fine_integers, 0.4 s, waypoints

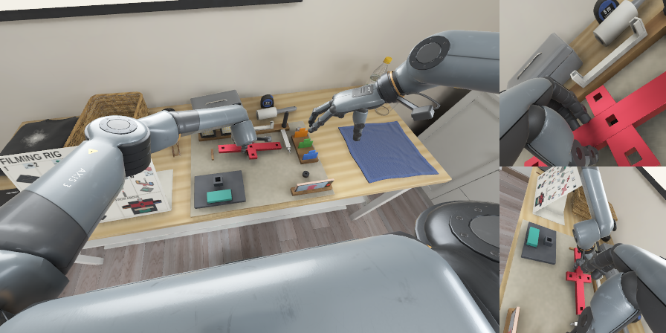R 419 -299 328, -1 1 -100, 50 87 0, 96, tips 17 -13 122, 29 106 123, 6 107 125, -13 40 67. L 622 -67 58, 0 7 -100, -100 -2 0, 29, tips 16 -23 123, 26 -69 124, 6 -69 124, -13 -40 59. Base. Head -10 58. Camera 118 -12 704, 52 -9 -85, -17 -98 0
41867,-29914,32796,-8066,-30250,-39,9600,1682,-1299,12183,2906,10600,12348,560,10703,12460,-1311,4031,6656,62243,-6677,5774,-22058,21675,676,2924,1599,-2300,12337,2551,-6877,12443,560,-6870,12422,-1328,-4039,5926,0,0,0,-1745,10169

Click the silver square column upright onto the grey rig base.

41844,-29912,32803,-8068,-30254,-38,9600,1682,-1267,12195,2905,10593,12350,560,10697,12462,-1294,4033,6645,62211,-6688,6896,-22444,22058,-264,1429,2169,-6613,10433,2354,-4614,11647,560,-4486,11347,-1327,-4140,5770,1,0,0,-1755,10145
